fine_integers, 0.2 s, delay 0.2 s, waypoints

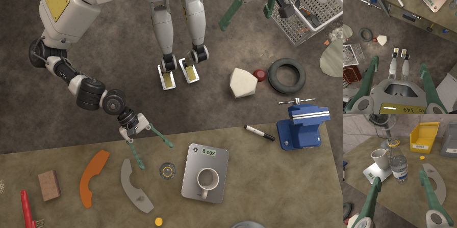R 636 -313 128, 81 30 -50, 35 -94 0, 115. L 349 61 402, 0 0 -100, 0 -100 0, 124. Camera 676 -266 1045, -18 6 -98, 30 96 0
63578,-31300,12818,-25398,-4542,-14650,11546,34898,6055,40161,-31414,-1,-6,12400

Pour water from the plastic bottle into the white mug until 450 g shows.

65824,-29843,10847,-25393,-4508,-14685,10200,34970,6074,40142,-31416,-2,5,12400
